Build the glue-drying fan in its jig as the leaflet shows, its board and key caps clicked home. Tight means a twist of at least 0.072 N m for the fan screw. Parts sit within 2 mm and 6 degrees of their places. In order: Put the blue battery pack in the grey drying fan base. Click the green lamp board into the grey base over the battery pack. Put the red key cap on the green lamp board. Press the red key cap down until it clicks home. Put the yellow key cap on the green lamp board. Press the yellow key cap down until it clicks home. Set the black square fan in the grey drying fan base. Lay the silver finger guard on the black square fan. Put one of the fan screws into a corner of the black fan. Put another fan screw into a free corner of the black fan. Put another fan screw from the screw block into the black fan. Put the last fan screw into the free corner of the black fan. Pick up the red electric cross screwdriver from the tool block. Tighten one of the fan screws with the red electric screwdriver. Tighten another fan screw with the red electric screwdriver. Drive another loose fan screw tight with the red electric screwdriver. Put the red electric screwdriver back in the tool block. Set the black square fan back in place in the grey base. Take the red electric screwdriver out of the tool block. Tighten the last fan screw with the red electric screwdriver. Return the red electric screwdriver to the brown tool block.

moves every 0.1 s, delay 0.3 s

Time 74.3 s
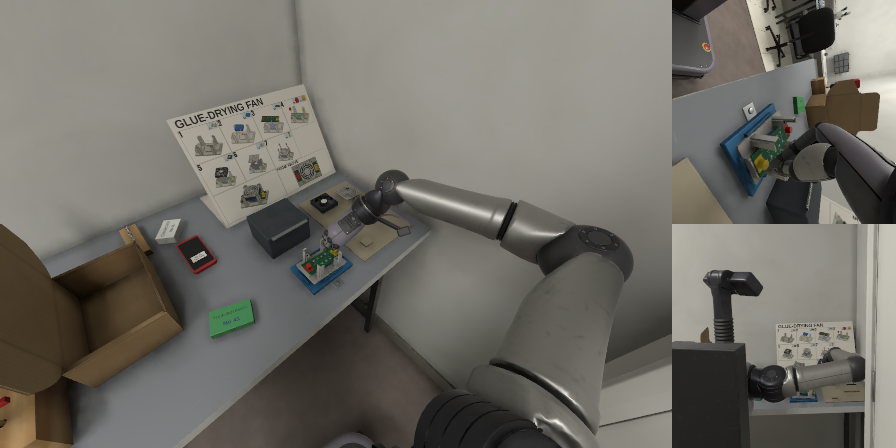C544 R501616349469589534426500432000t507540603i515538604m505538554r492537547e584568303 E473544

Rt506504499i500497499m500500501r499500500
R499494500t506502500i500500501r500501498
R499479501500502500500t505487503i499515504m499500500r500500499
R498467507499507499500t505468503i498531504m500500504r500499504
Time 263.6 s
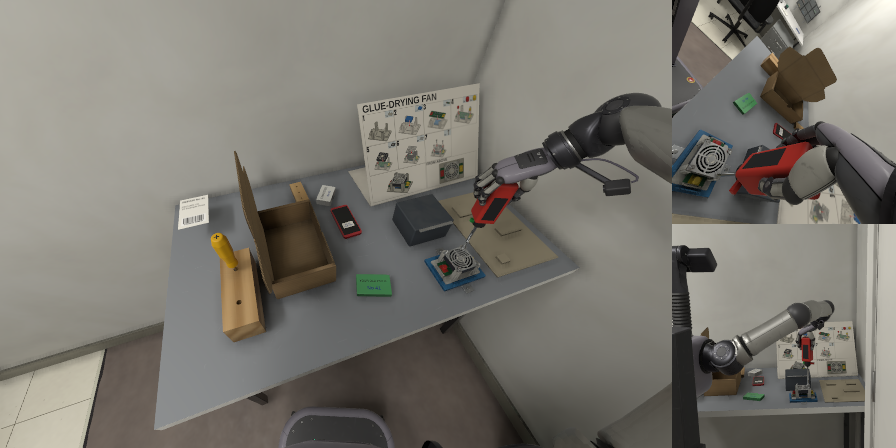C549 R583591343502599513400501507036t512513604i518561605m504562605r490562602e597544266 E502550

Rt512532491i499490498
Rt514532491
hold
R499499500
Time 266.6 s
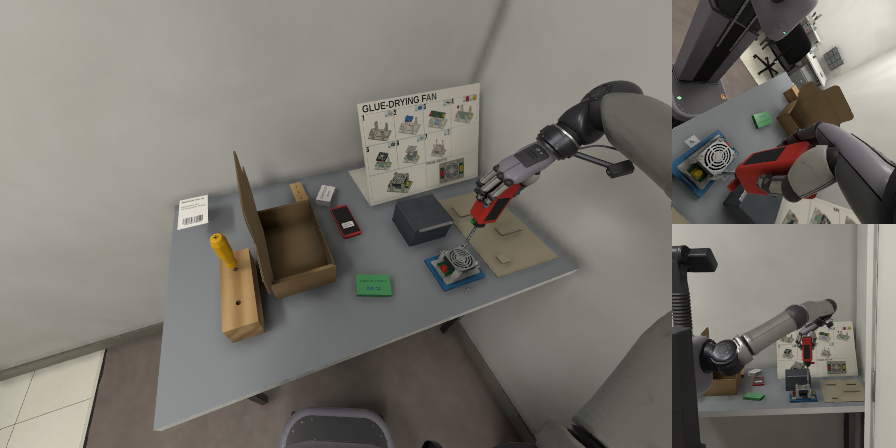C549 R584591343497599512405501470036t516514605i517563606m503562605r490560602e591546276 E502550

hold
R498498499501504500500
hold
Rt499529492i500484496r501495499
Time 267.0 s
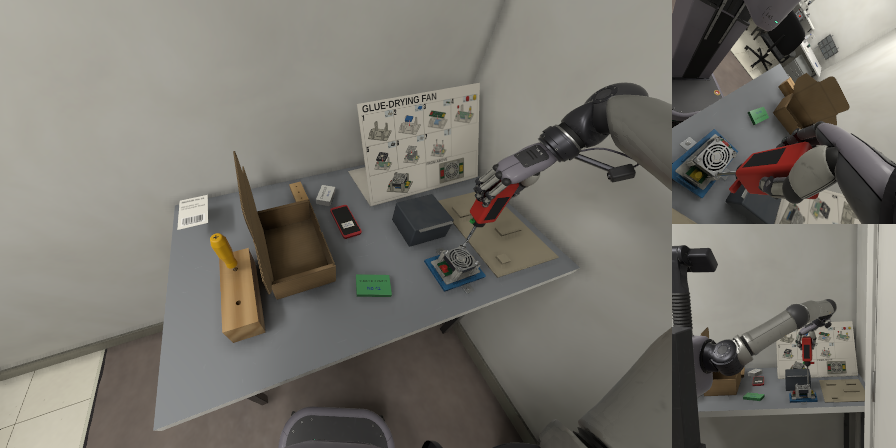C549 R583591343499599512402501482036t511514604i518563606m503563605r490562602e593545272 E502550

hold
hold
R499497499500500500500
R499496499
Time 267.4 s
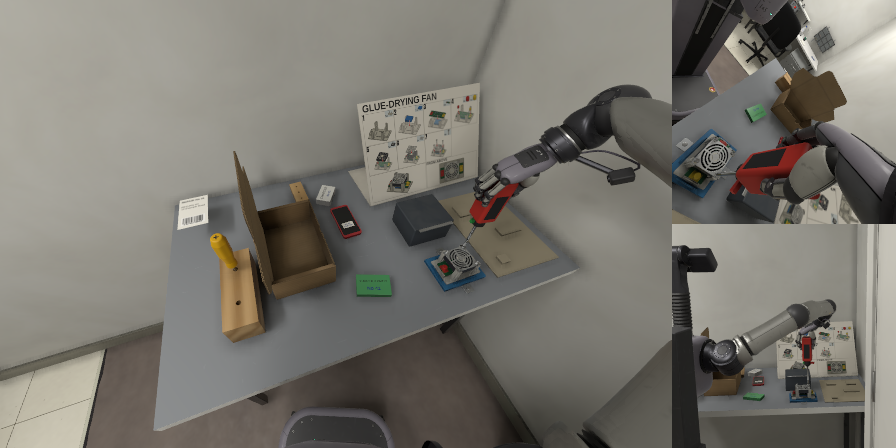C549 R583591343499599513401501484036t511513605i518562605m503563605r490563602e594545272 E502550

R499494499
R498492499t500529491i499485496r500496499
hold
R498494498
Rt502529492m501491498
hold
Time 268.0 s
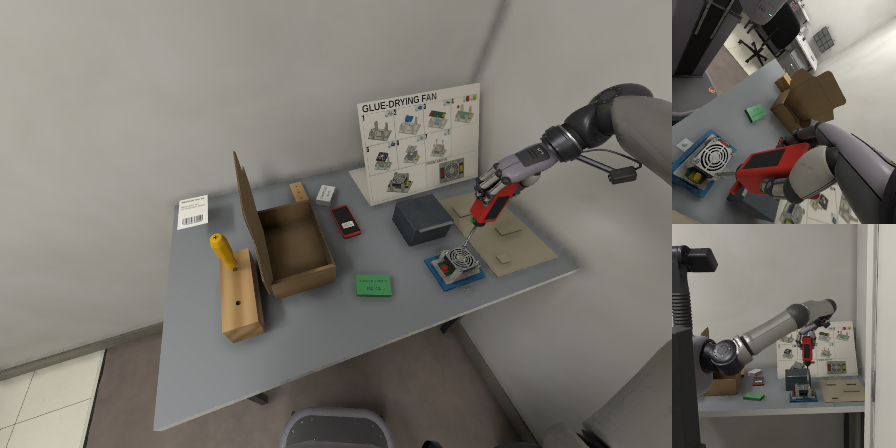C549 R583590343499599512401500484036t510513604i518562605m503563605r490563602e593545272 E502550

hold
hold
hold
hold
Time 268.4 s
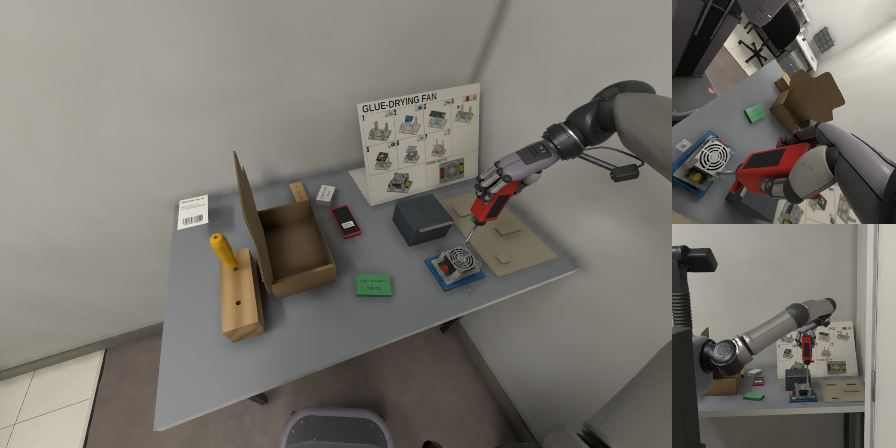C549 R583589343498599513401500484037t511513604i518562605m504563606r490563602e593544272 E502550

hold
Rt503529491
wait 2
R499499499
R499501499
R499502499
R499502499
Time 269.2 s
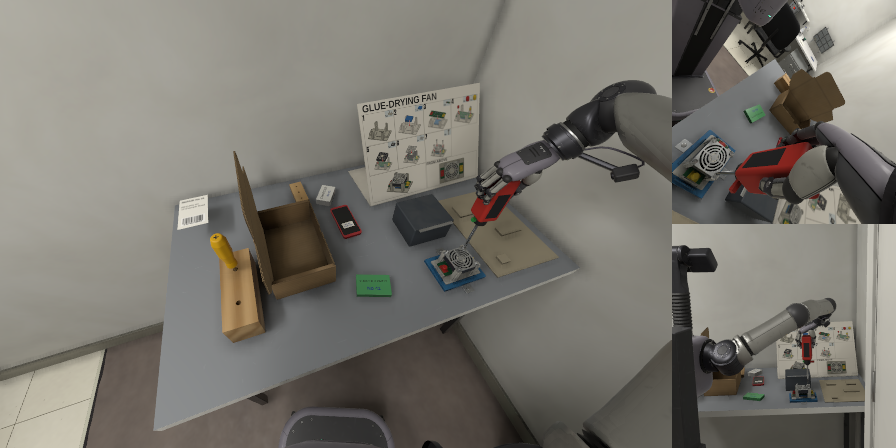C549 R583589343499599513401501484036t512514604i518562605m504563606r490563602e593544272 E502550

R499501499
hold
hold
hold
